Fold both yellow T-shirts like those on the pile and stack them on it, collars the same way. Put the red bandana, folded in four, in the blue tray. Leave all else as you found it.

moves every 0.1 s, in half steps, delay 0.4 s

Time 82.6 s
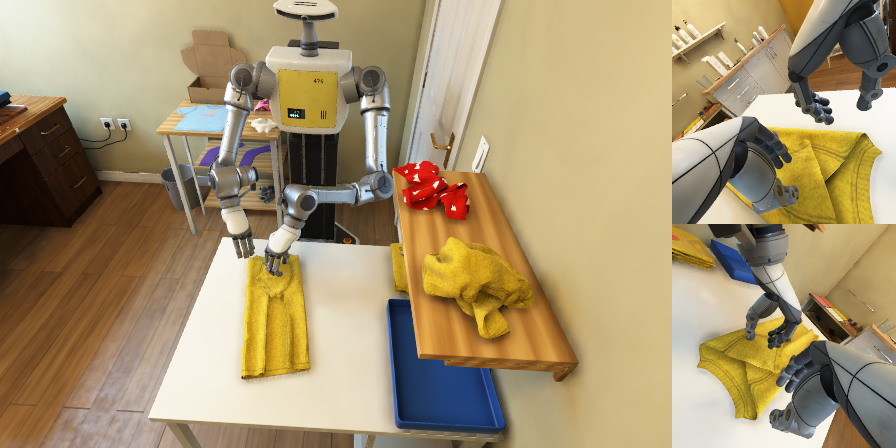C541 R437710459500600501543501410032t515526634i525575636m507575635r489575631e398700552 L466714447500600500555500583032t515473634i525426635m507425636r489425632e547686521

R513506475498490500500 L518498507500486498500
R507502486498494500500 L510498504
R504498496 L504498504500498500500
hold
hold
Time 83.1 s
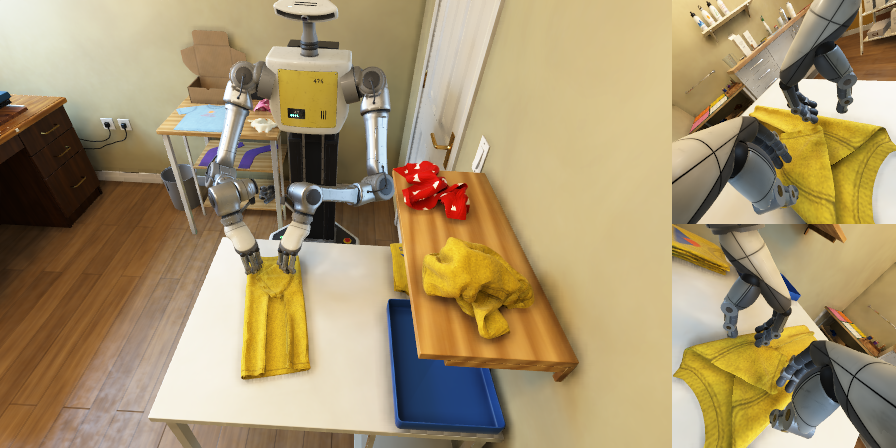C541 R443714447500600501558501419032t515526634i525575636m507575635r489575631e399694542 L474714449500600500536500593032t515473634i525426635m507425636r489425632e549691526

R502506502 L500504502
R502514502 L498512502
R502520504 L498520502
R502524504 L498526500
R504526502 L498528500
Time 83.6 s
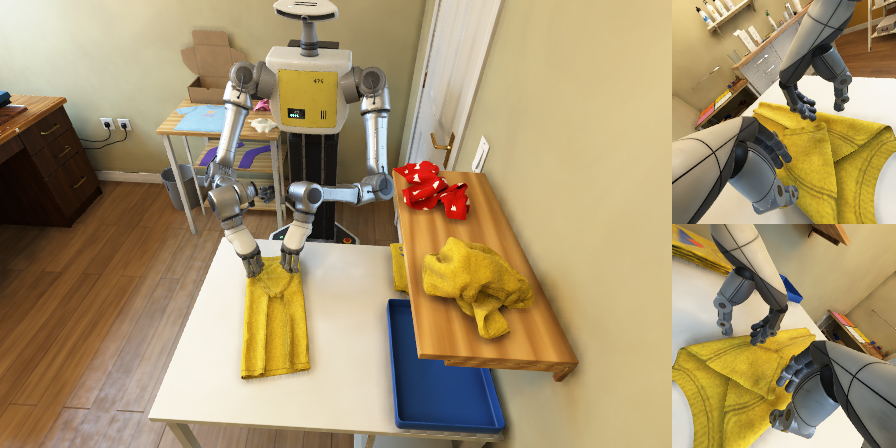C541 R444714445500600500560500420032t515526634i525575636m507575635r489575631e399693540 L475714450500600500533500595032t515473634i525426635m507425636r489425632e549691527

R504526502 L500526502
R502522502 L500522502
R502516502 L500516502
R502508502
L500502502
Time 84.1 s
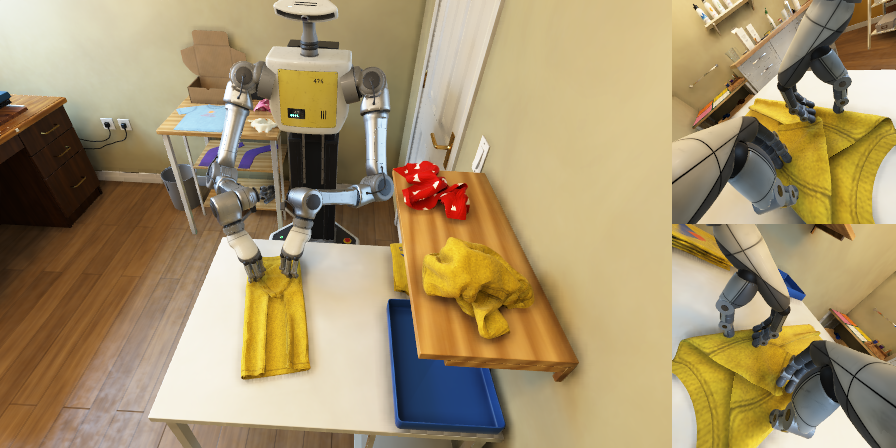C541 R444720445500600500560500420032t515526634i525575636m507575635r489575631e400695542 L474720450500600500533500595032t515473634i525426635m507425636r489425632e548692529

hold
hold
hold
R500500502 Li500499500
hold
R500502502
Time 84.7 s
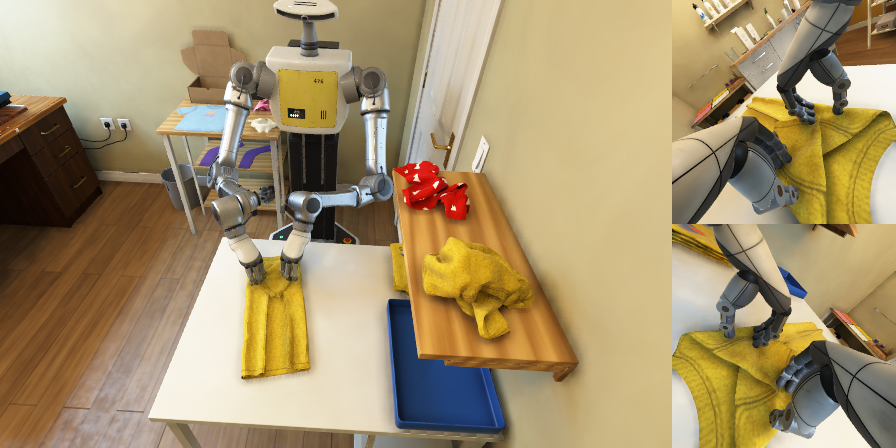C541 R445724445500600500560500420032t515526634i525574635m507575635r489575631e400696543 L474723450500600500533500595032t515473634i525426635m507425635r489425632e548693530

hold
Lm499500500
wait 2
R502500506 L504500504i501499500
R504500510502502500500 L508500508m500499500
R507502516 L509500512502502500500
R509502520500502500500 L509500516502504500500m501499500
R511500523500502500500 L511500519i500501500m501500500
R513500525502504500500 L513500521500504500500
R515502525502504502500 L513500521500504500500
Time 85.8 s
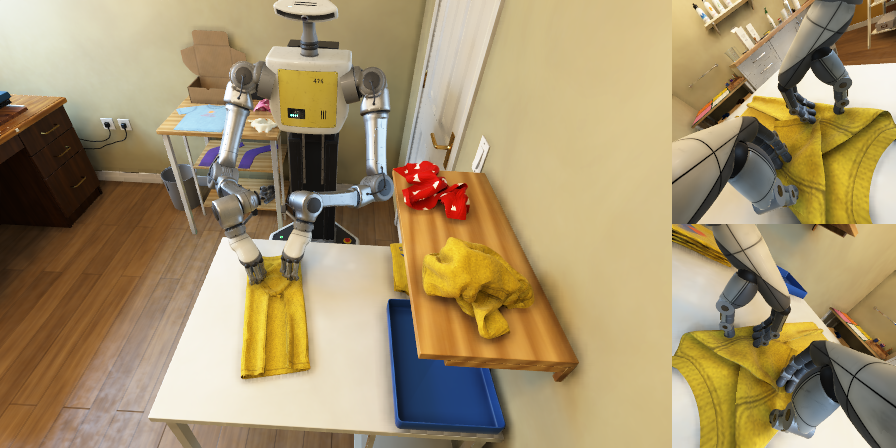C541 R445724446500600500560500420032t515527634i525575635m507575635r489575631e400696544 L475724450500600500533500595032t515473634i525425635m506425635r489425632e549694530

R515502527500504502500 L513502523500504500500i499501500
R515500529500504500500 L513502523500504500500
R513502531500504500500t500501500 L515502525500504498500
R515502531500504500500i500501500 L517502527502506498500
R517502533502504500500m500499500 L517502527502506500500i500502500
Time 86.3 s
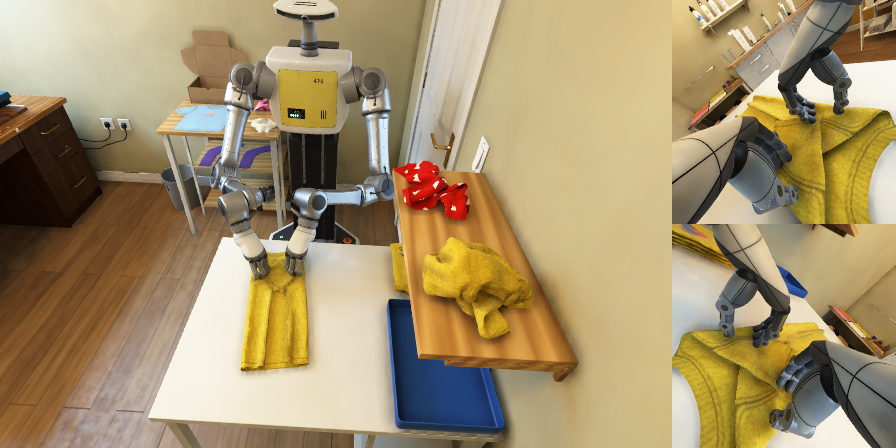C541 R447724451500600500557500418032t515527634i525574635m507575635r489575631e402699548 L477724455500600500536500593032t515473634i526425635m507425635r489425632e553695533

R517502533502504500500 L515502527500504500500
R517500533502506500500t500499500 L515502527500504500500
R515502533 L517502529502506498500m499501501
R517502533500504500500 L517502529502506498500
R517500533500506502500 L515502529502506500500
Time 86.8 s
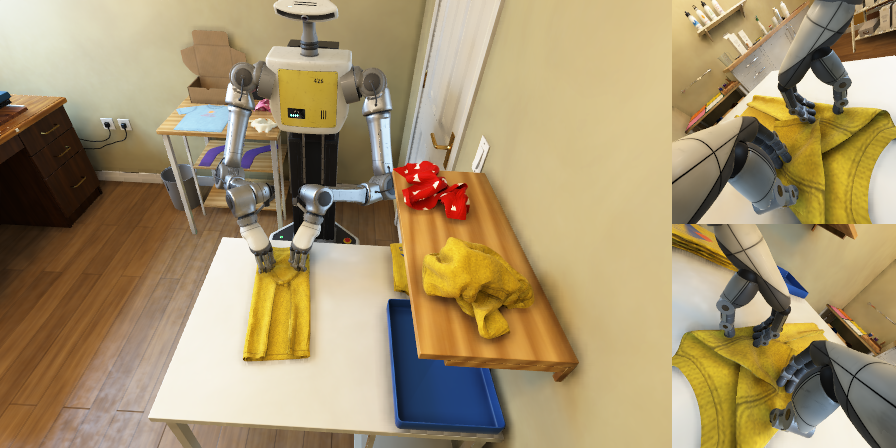C541 R451724459500600500554500416031t515527634i525575635m507575635r489575631e404702554 L481724461500600500540500592032t515473634i525425635m507425635r489425632e558697537

R516500535 L515502527
R515502533502504500500i501500500m500501500 L517502527500504500500
R515502531502504500500 L515502527500506500500m500499500
R515500531500506500500 L513502527502506498500
R515502531 L513502525502504498500m501499500
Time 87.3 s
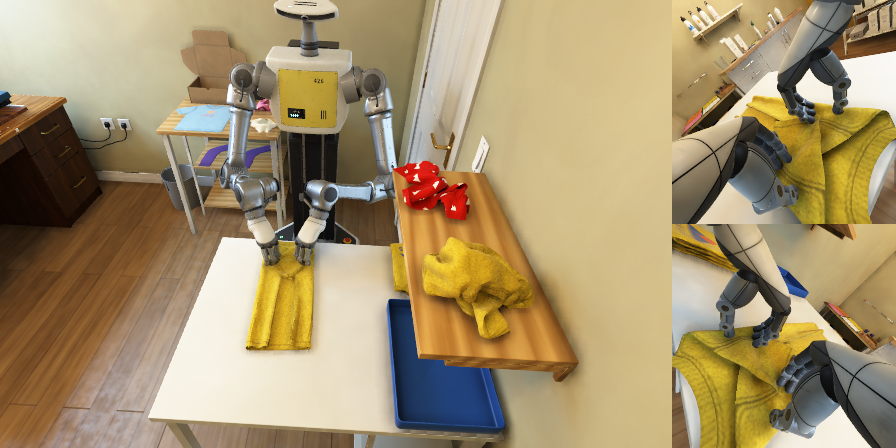C541 R455724467500600500549500413032t515527634i525575635m507574635r489575631e406706560 L485724468500600500544500590031t515473634i525426635m506426636r489425632e563699541

R513502529502504500500i500499500 L513502525502504500500
R513502527502504500500 L513502523500504500500
R513502525 L513502521500504500500
R511500523500504500500 L511502519
R509502520 L509502516502504500500m500499500
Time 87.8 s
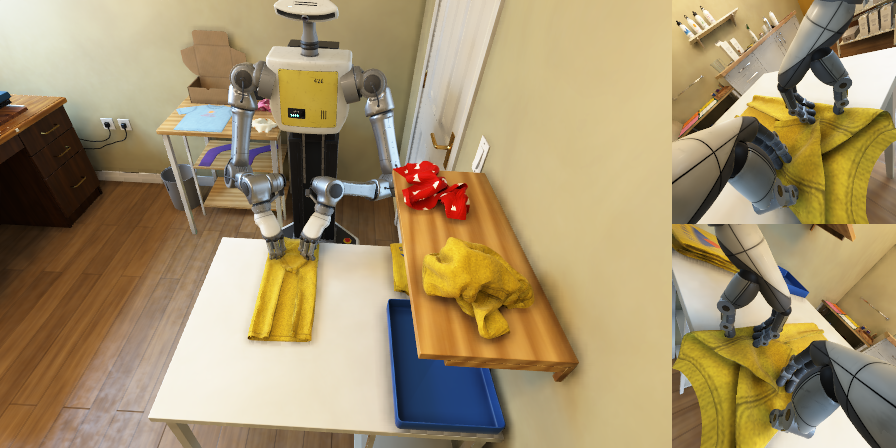C541 R459724474500600500546500411032t515527634i525575635m507575635r489575631e409709566 L489724474500600500548500588031t515473634i525426635m506426635r489425632e568700545

R507502520i499500501 L507502516
R505502514502502500500 L505502512
R504502508
Li499500500
hold
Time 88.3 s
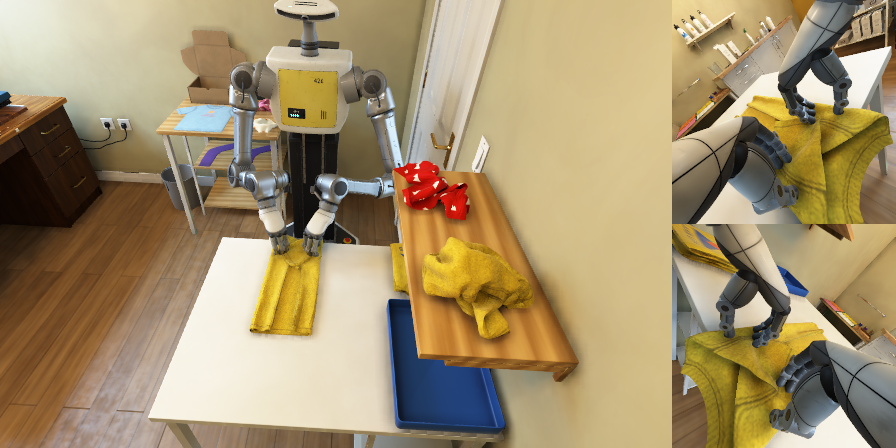C541 R461724479500600500543500410032t515527634i525574635m507575635r489575631e412710570 L491724478500600500550500587031t515473634i525426635m507426635r489425632e572700549

Ri501500500
hold
Rm500499500 Li501500500
Ri501500499
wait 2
Lm499499501
hold
Rm500501500
Ri500500501 Le519482481
Le546456454
Li500501500e561436437
Lm501499500e559426433
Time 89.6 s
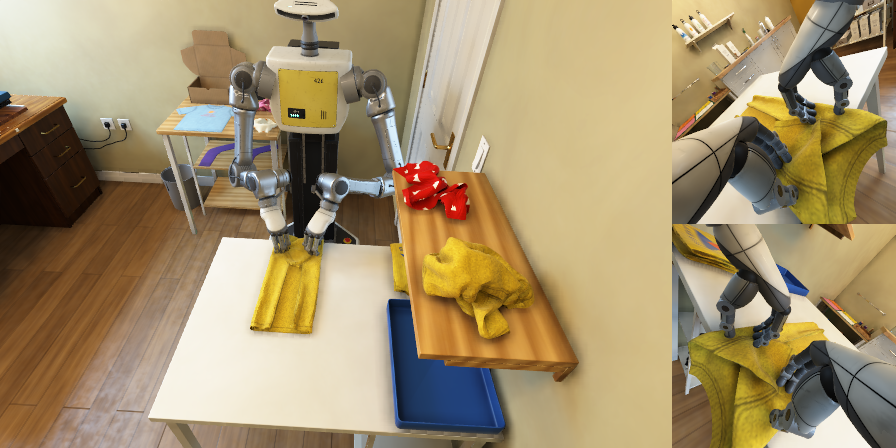C541 R462724481500600500542500409031t515527634i525574635m507574635r489575631e412711571 L492724479500600500551500586032t515473634i525425635m506425635r489425632e573700550

Le551420432
Ri500501500 Li499500500e543416432
R500496502498500500500t499495500i500505500m500505500r500504500 L502494504500500500500t499504500i499496500m500495501r500496500e530434451
R500484504496500500500t498491500i499510500m499509500r500507500e484496495 L502484504498500502500t499507500i499491500m500490501r500492500e517466479
R498472506494500498500t498488500i499514500m500512500r500510500e468494491 L502472506494500504500t498510500i500487500m500486500r500490500e512488497
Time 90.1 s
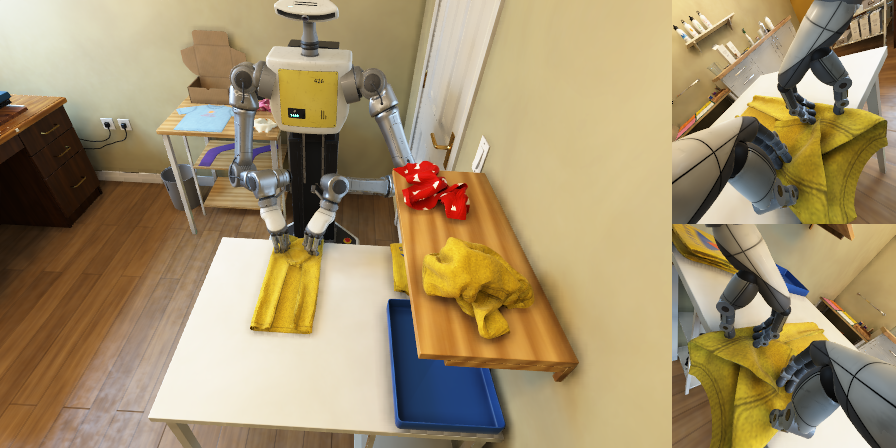C541 R462724481500600500542500409032t515527634i525574635m507575635r489575631e412711571 L492724479500600500551500586032t515473634i525426635m506425635r489425632e583689539

R498464508490502496500t498489500i500513500m500510500r500511500e468494493 L502464508492500504500t498511500i500487500m500487500r500489500
R497468512488502495500t498490500i500510500m500510500r500511500 L503468512490498506500t498511500i501490500m500491500r500489500
R497478514486502493500t499491500i501508500m500509500r500511500 L503478514486498507500t498511500i501492500m500493500r500489500
R497486520482502491500r500507500 L505486520484498509500
R497492526478502491500 L505492524479498511500i500497500
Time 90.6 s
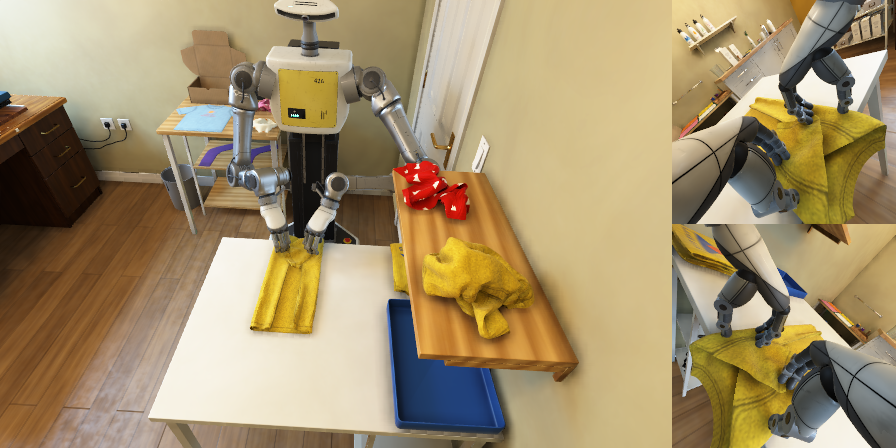C541 R462722481500600498542498409044t514521634i524581636m506581635r489580631e409710571 L492722480499600498550502586043t514478634i524420635m507418636r489419632e590676530

R495494532474502491500 L507494532475496511500
R494496538472504489500 L508496538473496513500
R492496544472504489500 L510496544473496513500
R494498550472504489500 L510498548471496515500
R492500554471504487500 L510500550471496515500e518532597
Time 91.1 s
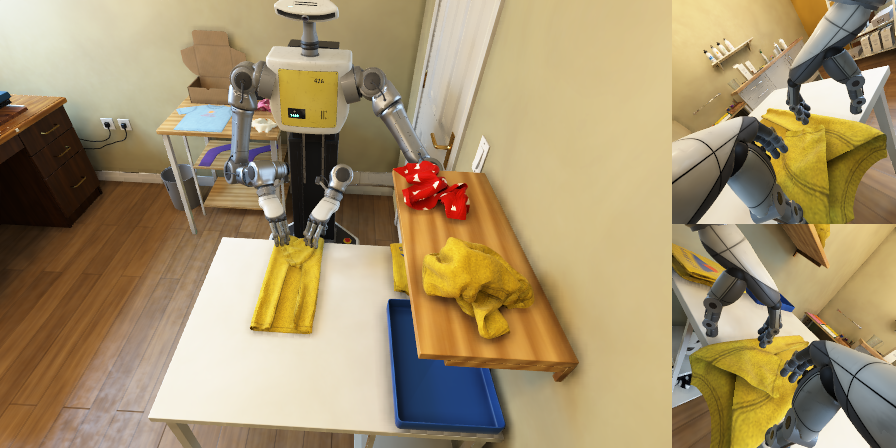C541 R462716484506599485540484410072t511507634i525596635m506595635r489596631e406711580 L493715482493599486549516586072t511493634i525405635m507405636r489404632e594680538

R491500556469504487500 L512500553471496515500e515528601
R492500554467504486500 L512500553469496515500e511526607
R494502550467504486500 L510502548467496517500
R492504544469504487500 L508506542467496517500
R492506538469504487500 L508506536469496515500
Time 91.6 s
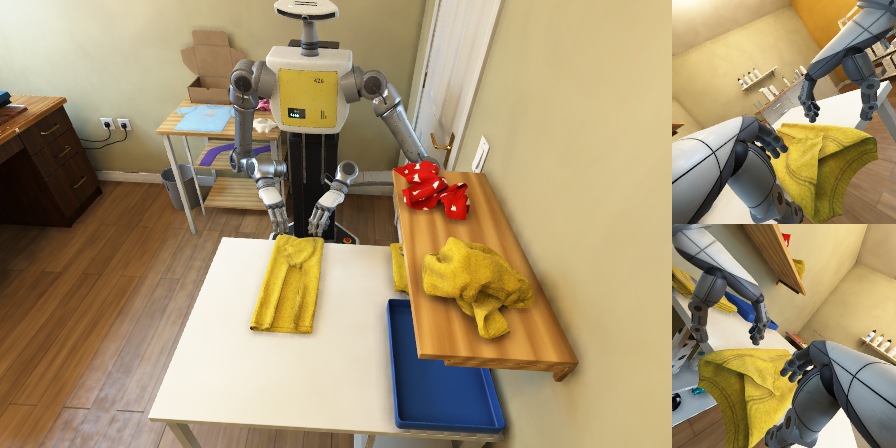C541 R460714495515590459534456417073t511506634i525596635m506596635r489596631e406712607 L496714493481590460541544580073t511494634i525404635m507405636r489403632e599690560

R493510530466504488500 L507510530469496513500e495508570
R495518528466504488500 L507518526469496513500e500502544
R493524524468506489500 L507526524469496513500
R493530522468506489500 L505530522469498513500
R493532518470504491500 L505534518471498513500
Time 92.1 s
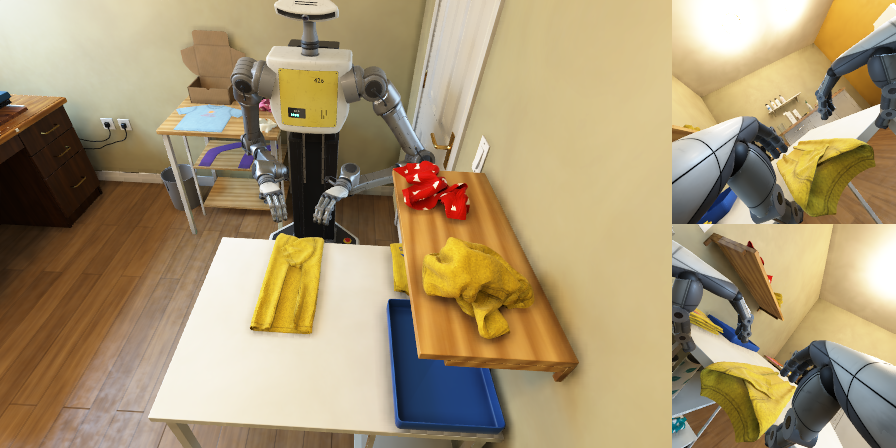C541 R459714506523572435525431432073t511506634i525596635m506596635r489596631e415706636 L498713504472572437530569565073t511494634i525404635m507405636r489403632e600695587

R493536516472504491500 L503536514473496513500
R495534512472504491500 L502534510473496511500
R496534510474504491500 L500532508476496509500
R498530504478502493500e501514474 L500530502478498509500e477514471
R500528496480502495500e491518470 L498528496482498507500
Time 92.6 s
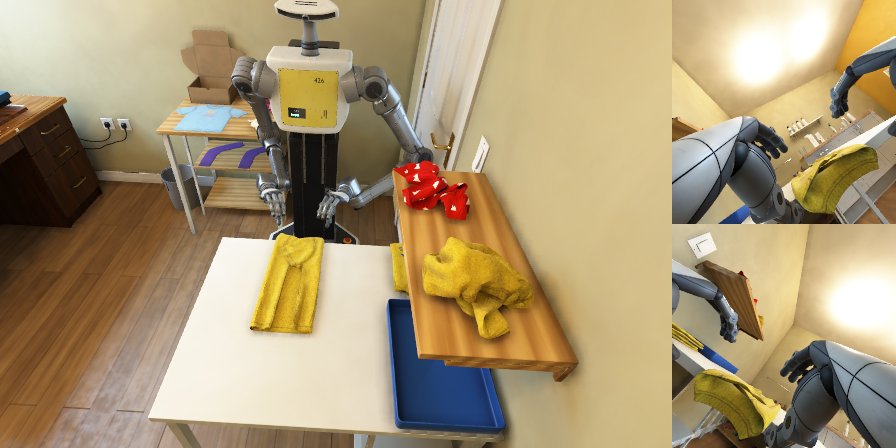C541 R458719511525548416515413454073t511506634i525596635m506596635r489596631e431701647 L500719509467549419519587545073t511494634i525404635m507405636r489403632e599696592

R503526488484502495500e484520463 L495526488486500505500
R503524478488500495500e478522457 L491524480488500503500
R503522476490500498500e480520457 L489522477490500504500
R503520476492500498500 L491520478494500502500
R503512484 L495512486496500502500
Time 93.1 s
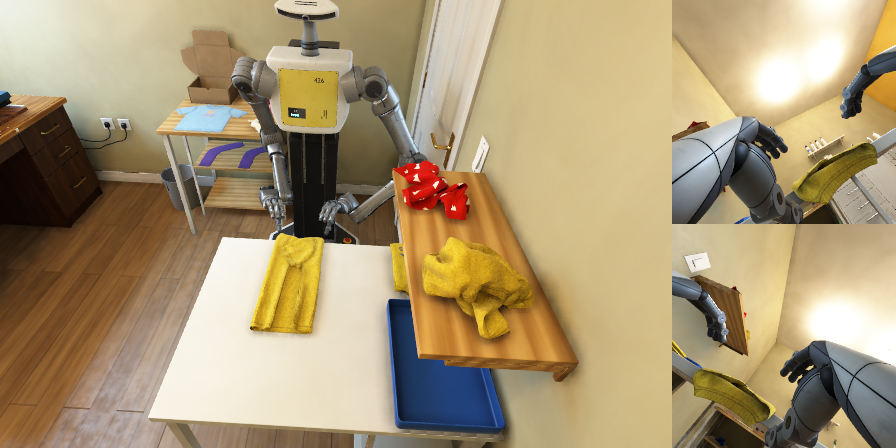C541 R457726512525527407508404474073t511506634i525596635m506596635r489596631e434704642 L500726510466527410510596525073t511494634i525404635m507405636r489403632e593700586

R502504494 L496504494
R500500502500500500500
L500498502
hold
hold
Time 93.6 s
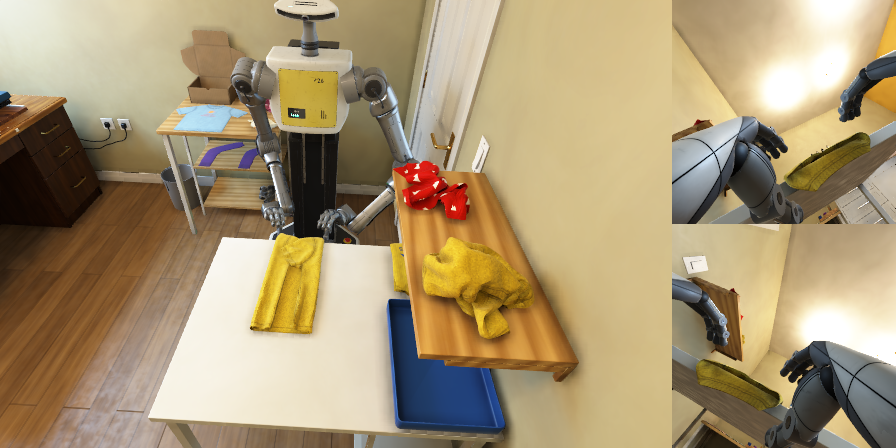C541 R458732506526518405505402483073t511506634i525596635m506596635r489596631e431708632 L498731505465518408507598516073t511494634i525404635m507405636r489403632e587703580

hold
L498500500
hold
hold
R500498500
R500498496 L498498496
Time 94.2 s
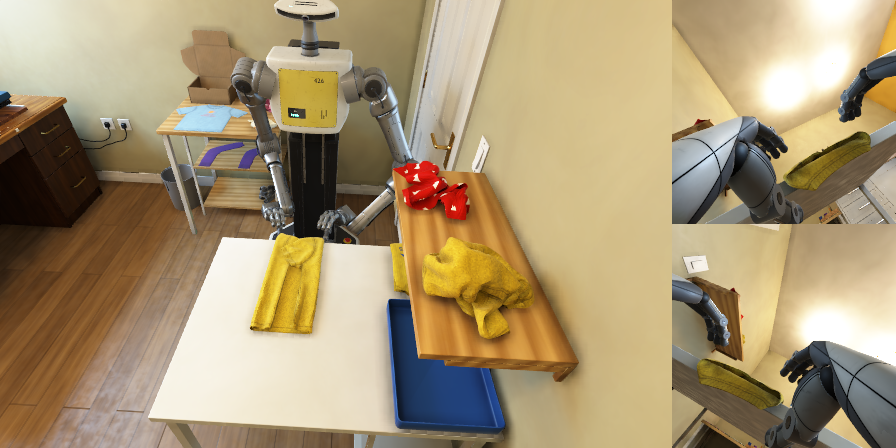C541 R459732506525518405505402483073t511506634i525596635m506596635r489596631e431708632 L498732504465518408506598517073t511494634i525404635m507405636r489403632e586703580

R503498488 L494498490
R503500482 L493498484
R503498478 L491500480
R505498476 L491498478
R505498476e491508476 L491496478
R503498482e483506479 L493498482
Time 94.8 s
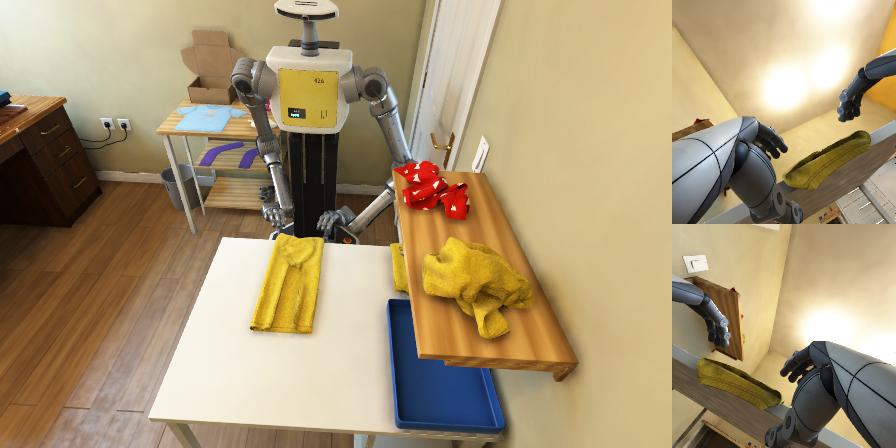C541 R459732506526518405505402483073t511506634i525596635m506596635r489596631e431709631 L498732503465518408506598516073t511494634i525404635m507405636r489403632e586703579

R501498486498498500500e485506483 L495498488
Re492504490 L496498494
R500498498500500500500
hold
R500498502
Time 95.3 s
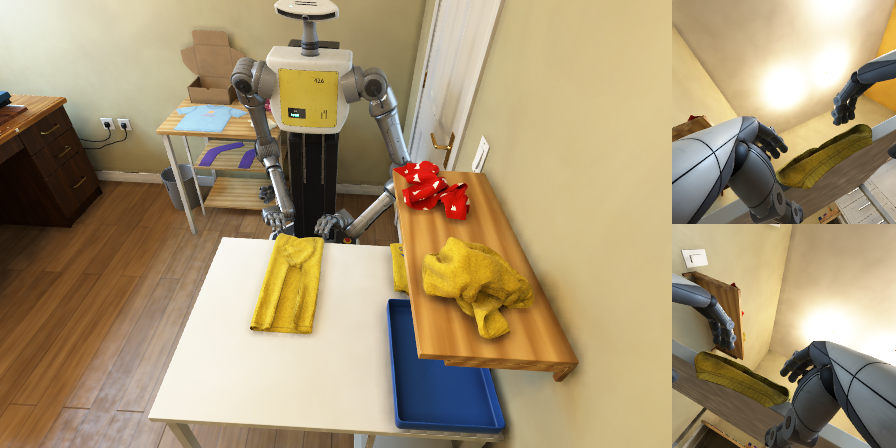C541 R460732499526518405505402483073t511506634i525596635m506596635r489596631e430710625 L496732498465518408506598516073t511494634i525404635m507405636r489403632e583704575

Rt500501500i500498500m500498500r500498500 Li500501500m500502500r500501500
Rt501504500i500495500m500495500r500495500 Lt501496500i500505500m500505500r500504500
L500496502
Rt501504500i500495500m500495500r500495500 Li500505500m500505500r500504500
Rt501504500i500495500m500495500r500495500 Lt501497500i500505500m500505500r500504500
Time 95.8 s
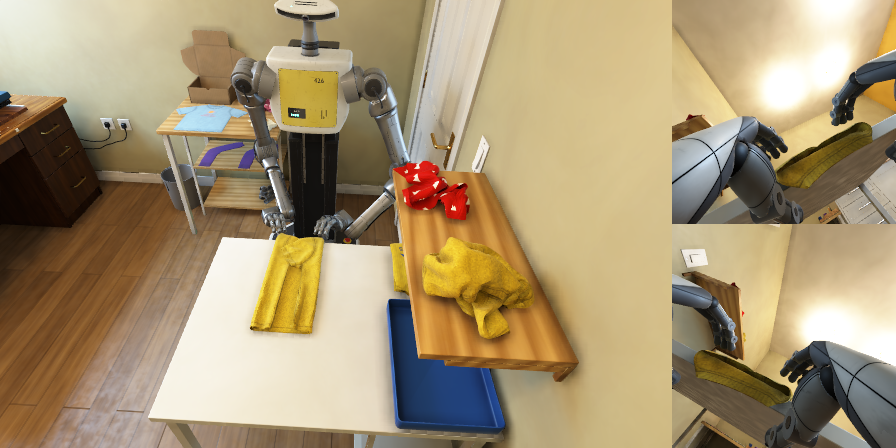C541 R460732498526518405505402483073t511506634i525596635m506596635r489596631e429711624 L495732496465518408506598517073t511494634i525404635m507405636r489403632e583704575

Ri500495500m500495500r500495500 Lt501497500i500505500m500505500r500505500
Rt501504500i500495500m500495500r500495500 Lt501496500i500505500m500505500r500505500
Rt501504500i500495500m500495500r500495500 Lt501496500i500505500m500506500r500505500
Rt501504500i500495500m500495500r500495500 Lt501496500i500505500m500506500r500505500
Rt501504500i500495500m500495500r500495500 Lt501496500i500505500m500506500r500505500
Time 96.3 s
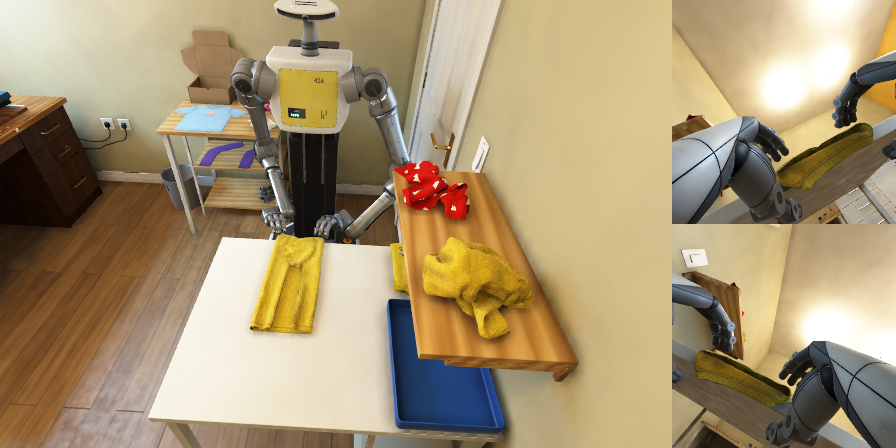C541 R460732498526517405505402483060t512512634i525588635m506588635r489589631e429711624 L496731496465518408506598517061t512489634i525412635m507412636r489409632e583704575

Rt501504500i500495500m500495500r500495500 Lt501496500i500505500m500506500r500506500
Rt501504500i500495500m500495500r500495500 Lt501496500i500505500m500506500r500506500
Rt501504500i500495500m500495500r500495500 Lt501496500i500505500m500506500r500506500
Rt501504500i500495500m500495500r500495500 Lt501495500i500505500m500506500r500506500
Rt501504500i500495500m500495500r500495500 Lt501495500i500505500m500506500r500506500
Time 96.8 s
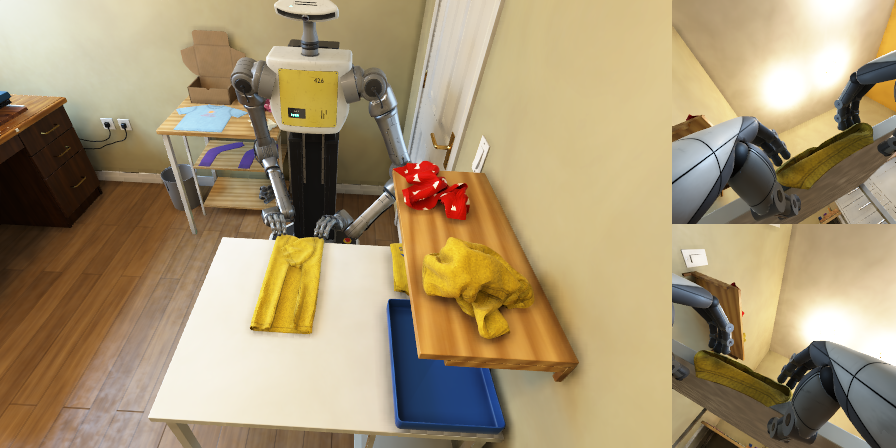C541 R460732498526517405505402483047t513518634i525580635m506580635r489581631e429711624 L496731496465518408506598517047t513483634i525420636m507421636r489417632e583704575

Rt501504500i500495500m500495500r500495500 Lt501495500i500505500m500506500r500506500
Rt501504500i500495500m500495500r500495500 Lt501495500i500505500m500506500r500506500
Rt501504500i500495500m500495500r500495500 Lt501495500i500506500m500506499r500506500
Rt501504500i500495500m500495500r500495500 Lt501495500i500506500m500506499r500506500
Rt501504500i500494500m500495500r500495500 Lt501495500i500506500m500506500r500506500
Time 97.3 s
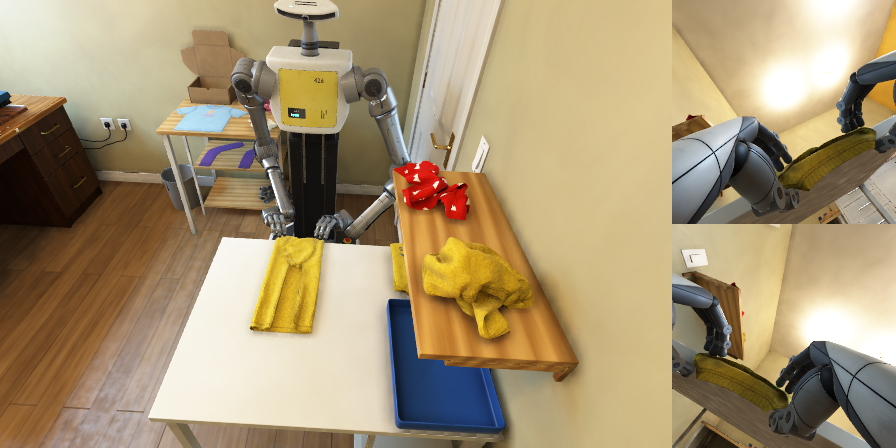C541 R460732498526517405505402483034t514523634i525573635m506573635r489574631e429711624 L496731496465518408506598517033t514477634i525427636m507430636r489426632e583704575

Rt501504500i500494500m500495500r500495500 Lt501495500i500506500m500505500r500506499
Rt501505500i500494500m500495500r500495500 Lt501495500i500506500m500505500r500506499
Ri500494500m500494500r500495500 Lt501495500i500506500m500506500r500506500
Rt501504501i500494500m500494500r500495500 Lt501495500i500506500m500505500
Rt501504500i500493499m500494499r500495500 Lt501495500i500506499m500506499r500505500
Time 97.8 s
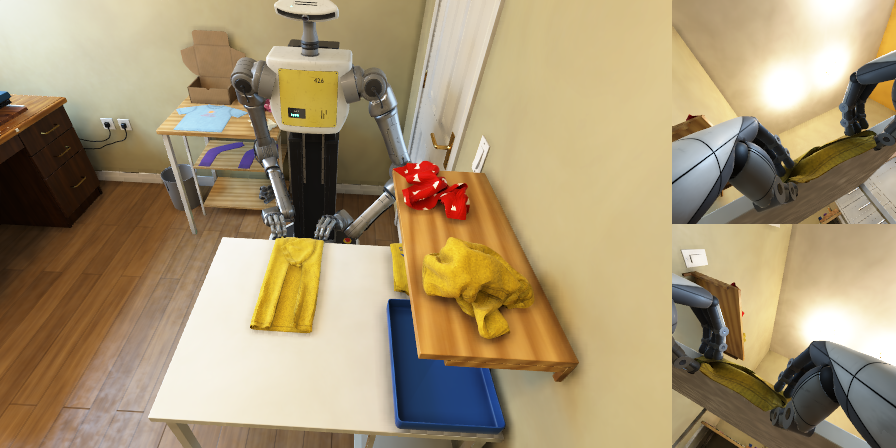C541 R460731498526517405505402483021t515529634i525565636m506566636r489566631e429711624 L496731496465518408506598517017t515470634i525436636m507439635r489436632e583704575

Rt501505500i500493499m500494500r500495500 Lt501495500i500507498r500506500
Rt501507500m500495500r500494500 Lt501495500m500503500
Ri499496499m500495500r500495500 Lt501494500
Rt501508499 Lt501493500i499502500
Rt502513497i498494498m500495498 Lt501492499
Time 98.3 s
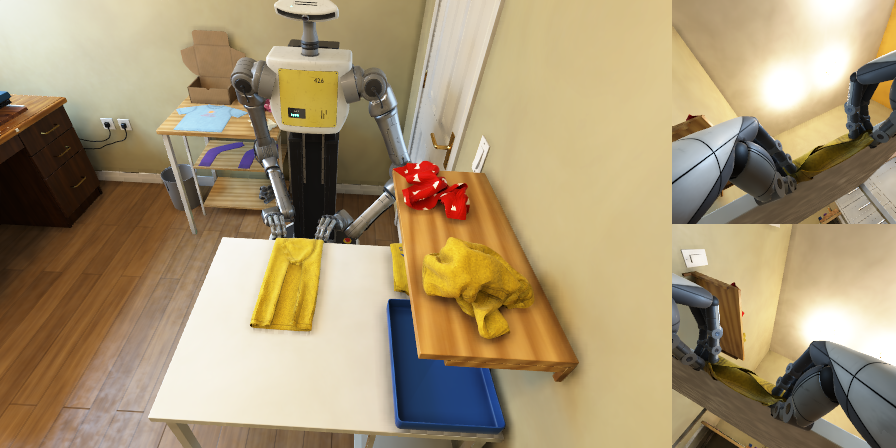C541 R460732498526517405505402483005t516535635i526555636m506557635r489557632e429711624 L496731496465518408506598517000t516462634i525446635m507447635r489445631e583704575

Rt503528490i496485494m499490495 Lt501495499i499500500
Rt506542480i493478489m499486492 Lt502480492i497509496m499507496
Rt506545477i491477488m499484491 Lt504465484i495517492m499511493
Rt506542477i491480489 Lt506456476i494523488m498514491
Rt506541478i491478489 Lt506456477m497514492
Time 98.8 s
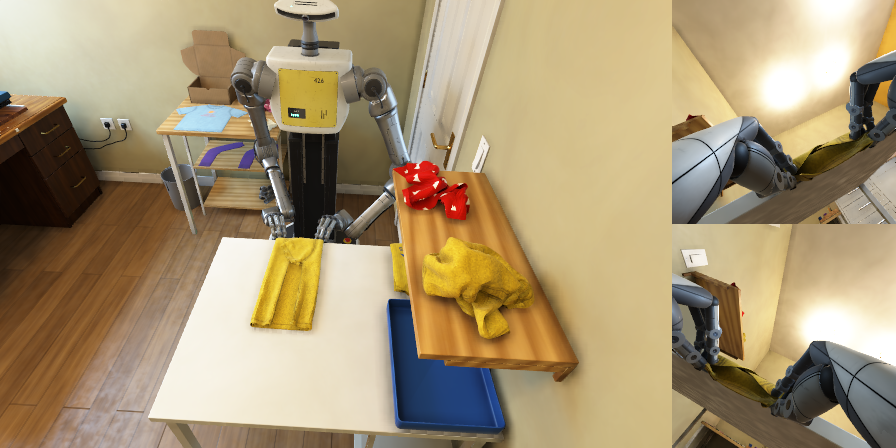C541 R460731498526517405505402483001t516537636i526554636m506555637r489551632e429711624 L496731496465518408506598517000t517460636i526446636m507447637r489449632e583704575

R500496500t506541478 Lt506457477
Rt506541478i492477488 L498498500t506457477
R500496502t506542478 L498496500t506460477m499508495
R498496502t506542478 Lt504468481
Rt506542478 L500496502t504469481m500503498
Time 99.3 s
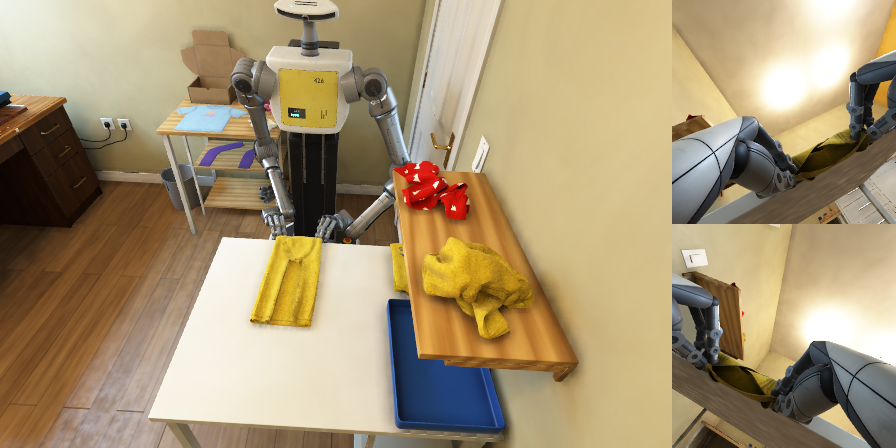C541 R460731498526517405505402483000t517541635i526553635m506554637r489551632e429711624 L496731496465518408506598517000t517458635i525445636m507450635r489449632e583704575

R498496500t506542478 L500496502t504469481
Rt506542478 Lt504469481
R500496502t506542478 L500496500t504469481
Rt506542478 Lt504469481i493526487
R500496502t506542478 L498494502t504469481
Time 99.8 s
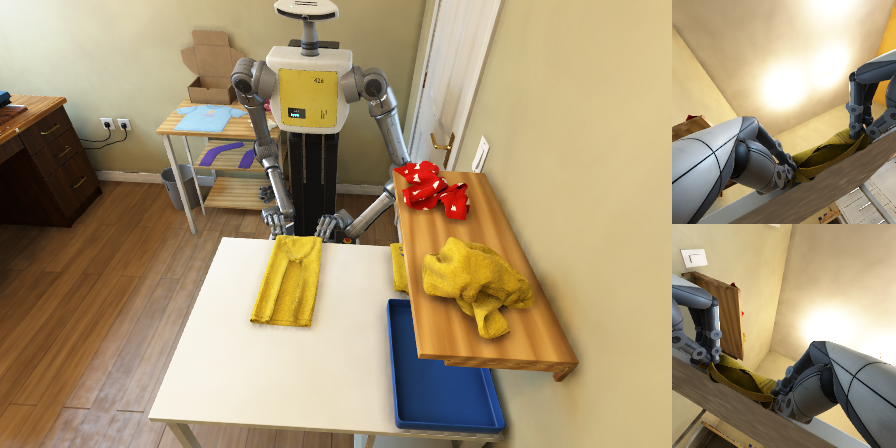C541 R460731498526517405505402483000t517541635i526552635m506554637r489551632e429711624 L495731496465518408506598517000t519448632i526443636m505458630r489449632e583704575

R500496500t506542478 L498494502t504469481
Rt506542478 Lt504469481
R498496500t506542478 L500496500t504469481
R498496502t506542478 Lt504469481
R500496502t506542478 L498496502t504469481
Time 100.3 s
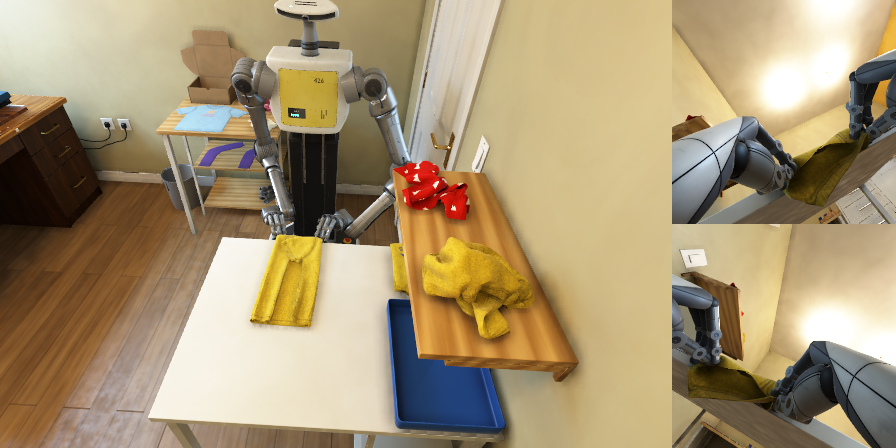C541 R460730498526517405505402483000t517541635i526552635m506554637r489551632e430711625 L495730496465518408506598517000t519448632i526443636m505459630r489449632e583704574

R500496502t506542478 L498494502t504469481
Rt506542478 Lt504469481
R498496500t506542478 L500496500t504469481
Rt506542478 Lt504469481
R500496500t506542478 L500496502498500500500t504469481
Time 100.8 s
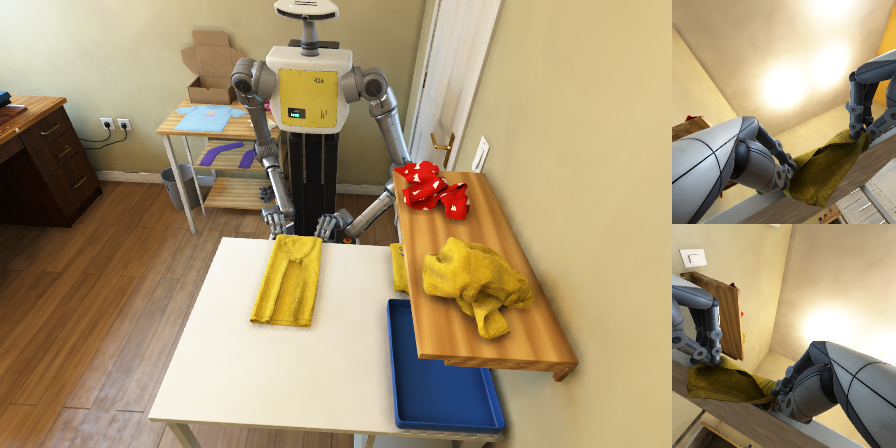C541 R460729498526518405505402483000t517541635i526552635m506554637r489551632e430711625 L495729496465518408506598517000t519448632i526443636m505459630r489449632e584704574

R500496502t506542478 L500496502t504469481
R500496502t506542478 Lt504469481
R498496502t506542478 L498496500t504469481
Rt506542478 Lt504469481
R498496500t506542478 L498496502t504469481
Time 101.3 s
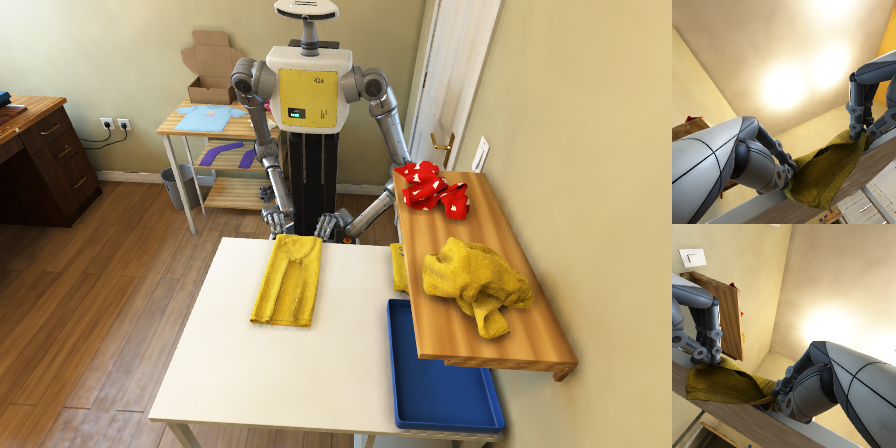C541 R460729497526517405505402483000t517541635i526552635m506554637r489551632e430711625 L496729496465517408506599516000t519448632i526443636m505459630r489449632e584703574

Rt506542478 L500496502t504469481
Rt506542478 Lt504469481
R500498502t506542478 Lt504469481
Rt506542478 Lt504469481
Rt506542478 Lt504469481
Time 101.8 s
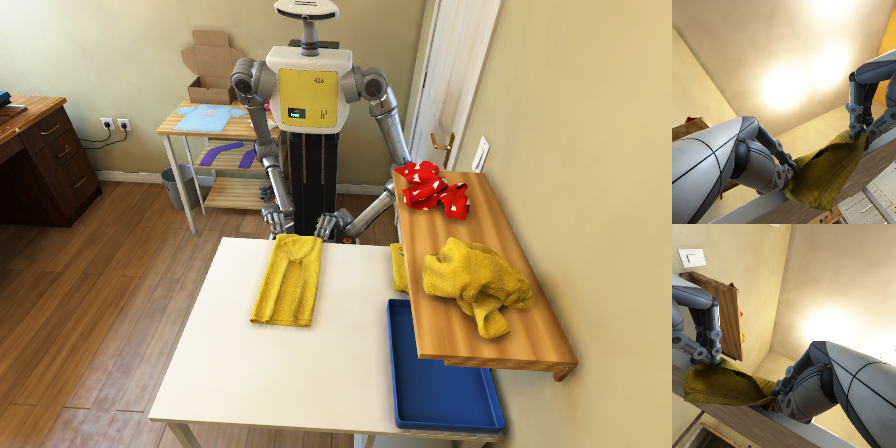C541 R460728497526517405505402483000t517541635i526552635m506554637r489551632e430710625 L495728496465517408506599516000t519448632i526443636m505459630r489449632e584703574

Rt506542478 Lt503470482i493523489m500501499
Rt506542478 L502496506500502500500t501485491i496512494m501490503r500495500
Rt506542478 L504496508500504500500t496515502i500490500m501469507r499475503
Rt506542478 L506496510500506500500t494536503i498469500m501457506r500466501
Rt506542478 L508496510500506500500t494536504i501471500m500465504
Rt506542478 L508496510500506500500t495528500i499478499m500484499r500488498
Rt506542478 L508496510500506500500t498513499i499491499m500490499r500491498
Rt506542478 L508498510500508500500
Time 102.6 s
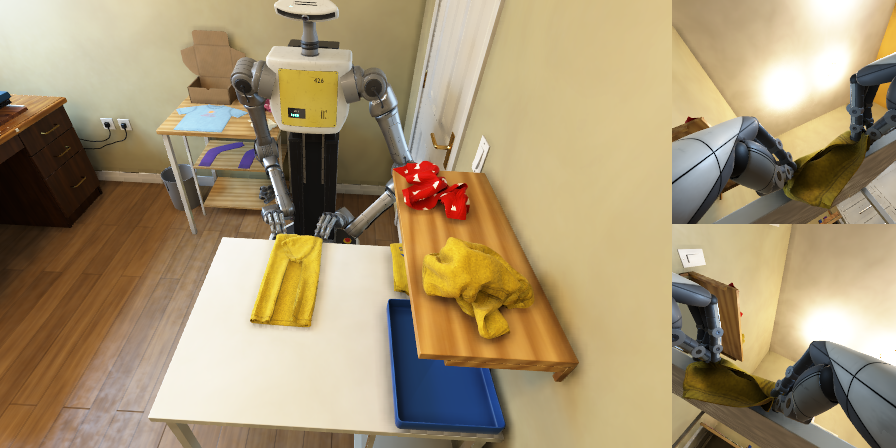C541 R460728497526517405505402483000t517541635i526552635m506554637r489551632e430710625 L496728496464517408506599516000t519448631i527442636m506454631r489446632e585703574

Rt506542478 L508498508500508500500m500495500
Rt506542478 L506498506500508500500
Rt506542478 L508500506500508500500
Rt506542478 L508500506500508500500
Rt506542478 L508500506500506500500
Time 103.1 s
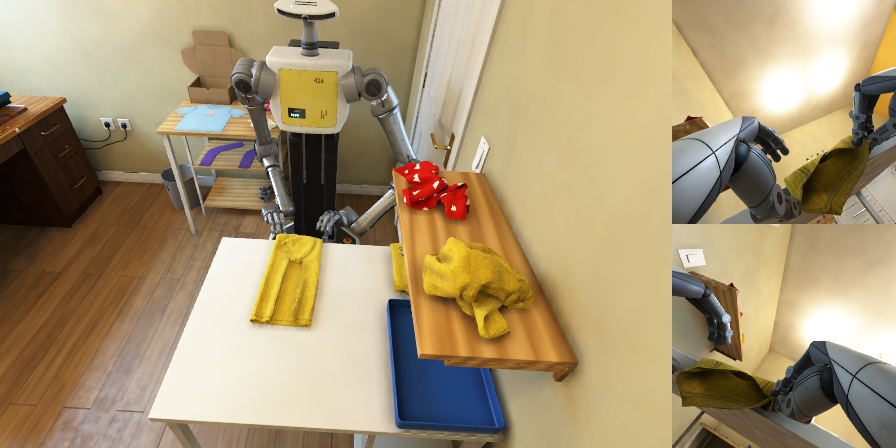C541 R460728497526517405505402483000t517541635i526552635m506554637r489551632e430710625 L498727499459518411507598516062t512488634i525410636m506410635r489410631e590700574

Rt506542478 L508500504500508500500
Rt506542478 L508502504500508500500
Rt506542478 L506502504500508500500
Rt506542478 L506502504500508500500
Rt506542478 L506502504500508500500
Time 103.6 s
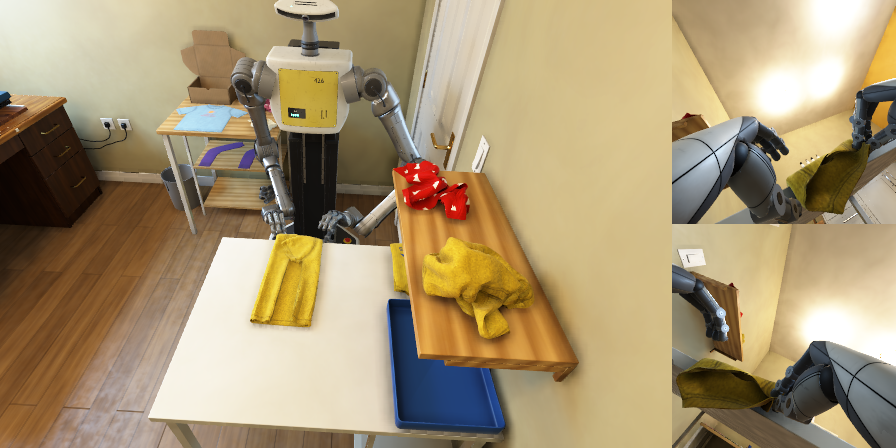C541 R460728497526517405505402483000t517541635i526552635m506554637r489551632e430710625 L500727500453518414508598516064t512489634i525409636m506409635r489409631e593698572

Rt506542478 L506504504500506500500
Rt506542478 L506504502498506500500
Rt506542478 L506502502498506500500
Rt506542478 L506504500500508500500
Rt506542478 L504504500
